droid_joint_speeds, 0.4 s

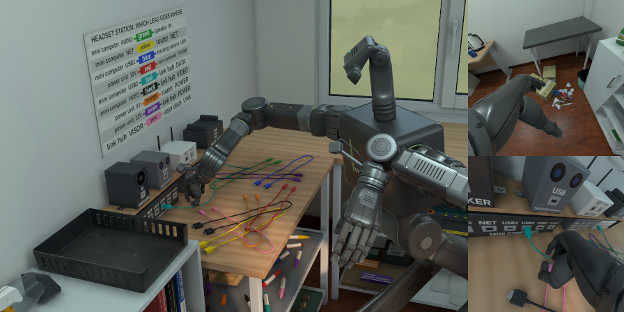R joints 96 60 -100 102 -129 94 -48, 529 -408 46, 17 2 -98, 12 -99 0, 7, tips 17 31 106, 18 63 108, 7 43 74, -10 40 66, -21 39 60. L joints 148 82 -108 140 -106 100 -62, 397 339 270, 35 -21 -91, -52 -85 0, 96, tips 15 12 123, 21 -106 124, 4 -106 125, -13 -107 122, -28 -104 102. Torso joints 186. Base. Camera 935 1231 907, -31 -87 -38, -93 35 -6

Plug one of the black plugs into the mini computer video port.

[-0.02, -0.05, 0.00, 0.01, 0.00, 0.03, 0.05, 0.93, 0.000, 0.000, 0.000, 0.000, -0.002, -0.003, 0.000, 0.000, 0.000, 0.000, 0.000, 0.000, 0.000, 0.000, 0.000, 0.00, 0.00, 0.00, 0.00, 0.00, 0.00, 0.00, 0.00, 0.000, 0.000, 0.000, 0.000, 0.000, 0.000, 0.000, 0.000, 0.000, 0.000, 0.000, 0.000, 0.000, 0.000, 0.000, 0.000, 0.000, 0.000, 0.000]
